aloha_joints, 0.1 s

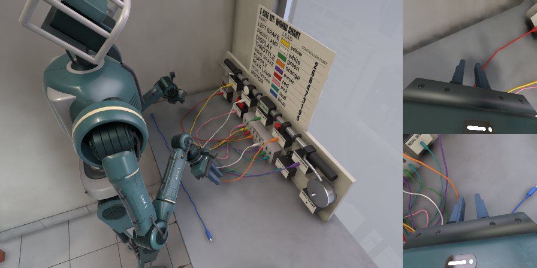R joints 3 26 -40 131 -17 -107 72, 363 -208 92, 52 -35 -78, -56 -83 0, 24. L joints -7 -3 2 126 -28 -93 41, 377 323 77, 36 45 -82, 78 -63 0, 23. Torso joints 507. Base. Camera 90 -741 908, 26 67 -70, 93 -36 0
[-0.130, -0.046, 0.028, 2.199, -0.489, -1.624, 0.708, 0.21, 0.051, 0.460, -0.706, 2.293, -0.293, -1.866, 1.262, 0.22, 0.507, 0.000, 0.000, 0.000]

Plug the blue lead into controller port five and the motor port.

[-0.186, -0.046, -0.011, 2.225, -0.564, -1.672, 0.847, 0.21, -0.041, 0.533, -0.575, 2.327, -0.257, -1.875, 1.341, 0.22, 0.507, 0.000, 0.000, 0.000]
